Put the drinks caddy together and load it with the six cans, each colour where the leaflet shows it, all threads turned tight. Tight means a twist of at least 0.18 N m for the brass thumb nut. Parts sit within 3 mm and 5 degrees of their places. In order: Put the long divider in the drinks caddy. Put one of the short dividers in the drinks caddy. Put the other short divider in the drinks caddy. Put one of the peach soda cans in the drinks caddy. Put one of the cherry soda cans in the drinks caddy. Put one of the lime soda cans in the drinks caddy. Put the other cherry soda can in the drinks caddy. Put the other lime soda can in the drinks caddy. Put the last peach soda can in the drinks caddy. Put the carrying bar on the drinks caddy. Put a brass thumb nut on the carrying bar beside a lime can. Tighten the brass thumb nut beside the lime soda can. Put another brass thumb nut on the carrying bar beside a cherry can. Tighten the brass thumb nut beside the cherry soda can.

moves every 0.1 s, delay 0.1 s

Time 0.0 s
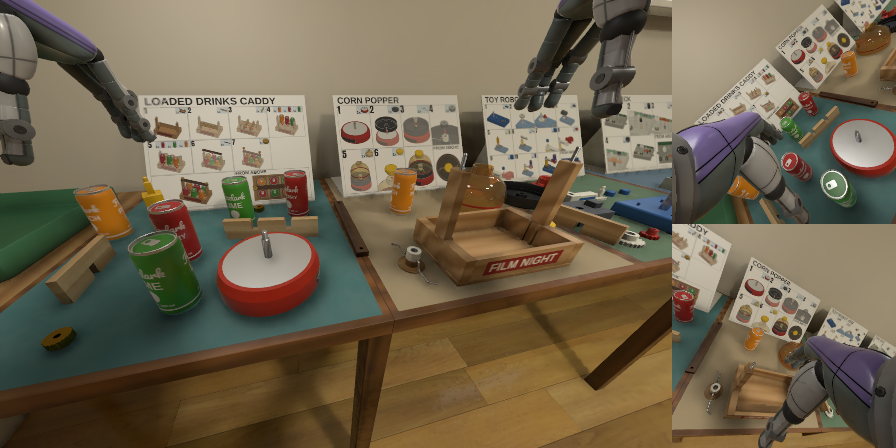C530 R561502313500600500518500598096t515488623i521606624m504606625r487607622e602501252 L438511310500600500482500402096t515512623i521394624m504394625r487393622e388516261 E510530

hold
R500498500 L500498500
R500494499e499496500 L500494499e502498503
R500488498e498491500 L500488499e503494504
R500483499e498486499 L500484499e503489504
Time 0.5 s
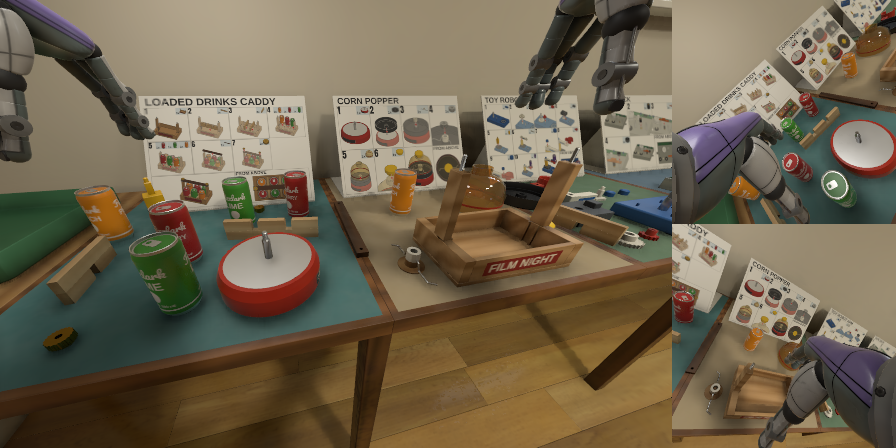C530 R561501313500600500518500598096t515488623i521606624m504606625r487607622e602501253 L439510310500600500482500402096t515512623i521394624m504394625r487393622e389517262 E510530

R500479499e497481498 L500480499e503485503
R499475499501500500500e496478497 L500475499501500500500e505482504
R499478500e496481498 L500478499e505483504
R500480500e497481498 L500480500e504483503
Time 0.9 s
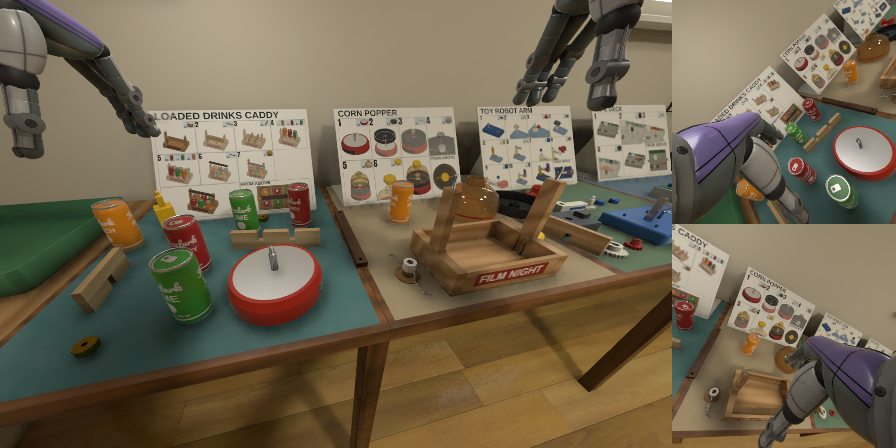C530 R562500315500600501518499598096t515488623i521606624m504606625r487607622e601502255 L439510312500600501482501402096t515512623i521394624m504394625r487393622e391519267 E510530

R500481500e498480497 L500481500e502482500
R500480500e498479496 L500480500e502480499
R500482500e498481497 L500481500e502482499
R500482500e498481497 L500482501e502483500
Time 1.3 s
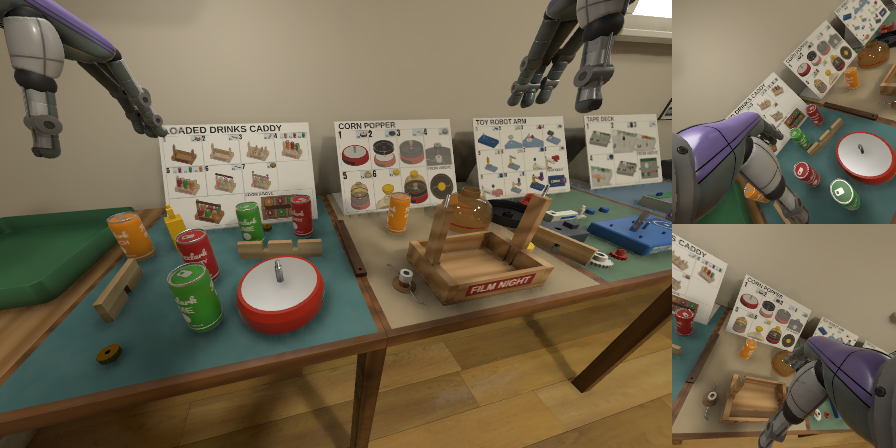C530 R562501318500600501518499598096t515488623i521606624m504606625r487607622e600503256 L439511315500600501482501402096t515512623i521394624m504394625r487393622e393521270 E510530

R500480500e498480497 L500480501e503482501
R500480500e498480497 L500480500e502482500
R500479500e497479497 L500479500e503481500
R500482501e498482498 L500482500e502483500
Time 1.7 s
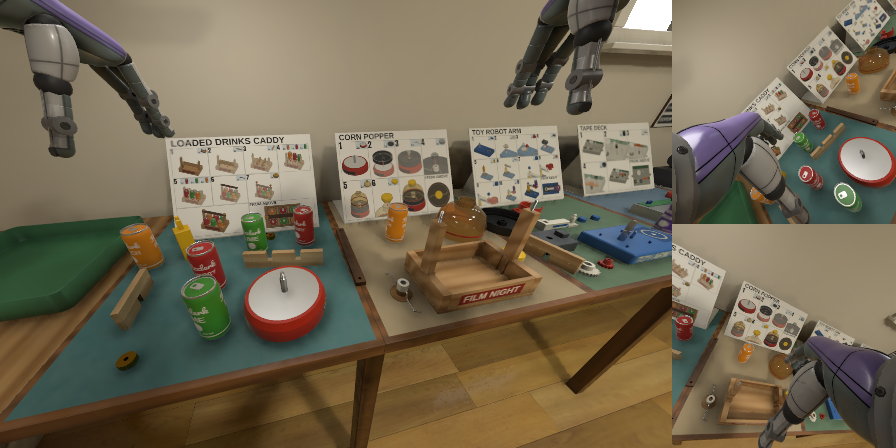C530 R562502320500600501518499598096t515488623i521606624m504606625r487607622e600504257 L440511318500600501482501402096t515512623i521394624m504394625r487393622e394523273 E510530

R500481501e498480498 L500481500e502481499
R500480500e498479497 L500480500e501480498
R500480500e498480498 L500480500e501480499
R500479500e497479498 L500479500e502479499
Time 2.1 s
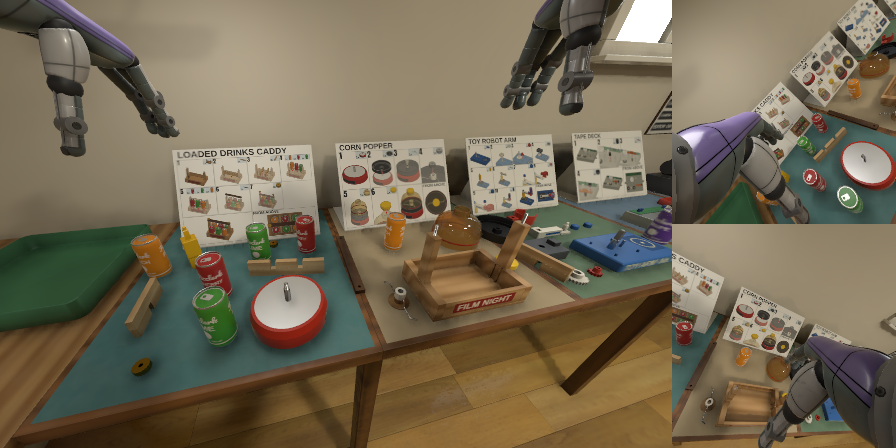C530 R563502323500600501518499598096t515488623i521606624m504606625r487607622e599504259 L440511320500600501482501402096t515512623i521394624m504394625r487393622e395523275 E510530

R501480501e498480498 L500481501e501480499
R501479500e497479498 L500479501e502479499
R500481500e498481498 L500481500e501481499
R500480500e497480498 L500480500e502480499
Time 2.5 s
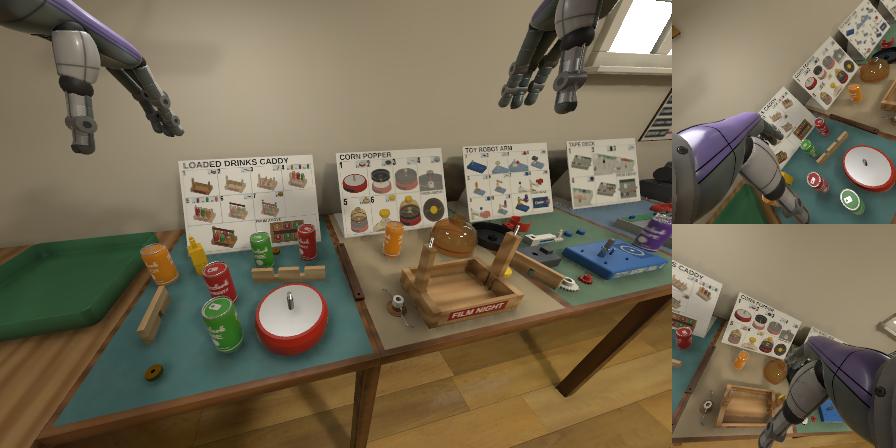C530 R563502325500600501518499598096t515488623i521606624m504606625r487607622e599504260 L441511322500600501482501402096t515512623i521394624m504394625r487393622e396523276 E510530

R500483501e498482499 L501483500e501482499
R500481501e498480499 L501481500e502480499
R500482501e499480498 L500482501e500480498
R500486500499500500500e500483498 L500486501499500500500e499482497
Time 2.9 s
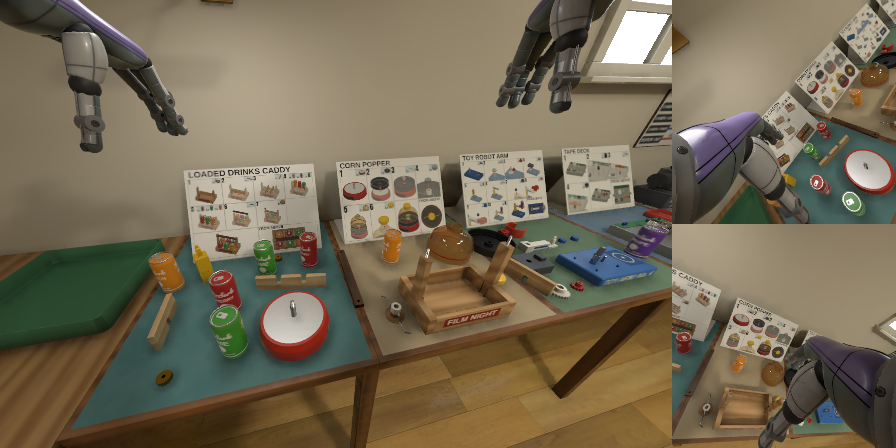C530 R564502327500600501518499598096t515488623i521606624m504606625r487607622e598504261 L441511324500600501482501402096t515512623i521394624m504394625r487393622e397523277 E510530

R500492501e500488499 L500490501e499488498
hold
hold
hold
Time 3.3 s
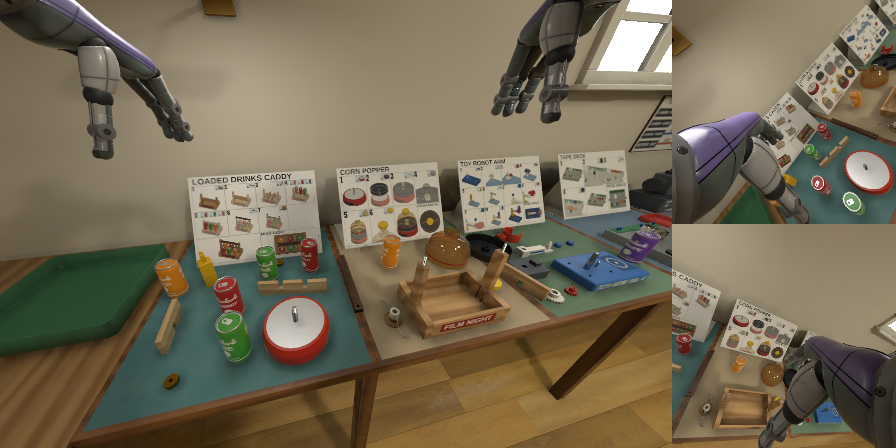C530 R564505328500600500518500598096t515488623i521606624m504606625r487607622e598504261 L441514325500600500482500402096t515512623i521394624m504394625r487393622e397523278 E510530

L500499500
hold
hold
B502497500
B506491499
